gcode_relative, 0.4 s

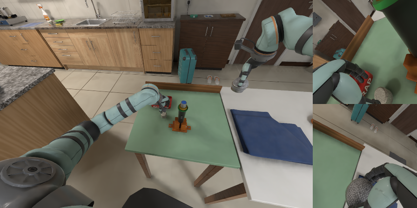R 633 -118 271, -40 9 -91, 89 -20 -41, 50, tips 13 7 105, 17 70 105, 3 70 105. L 556 187 73, 0 0 -100, -98 22 0, 48, tips 12 -9 104, 17 -69 106, 3 -69 105. Base. Camera 142 34 583, 62 30 -73, 39 -92 -5

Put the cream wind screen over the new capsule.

T1 G91 G1 X0.0 Y0.0 Z0.0 A0.0 B0.0 C0.0 S35.2
T2 G91 G1 X0.1 Y0.3 Z-5.5 A0.0 B0.0 C0.0 S47.9
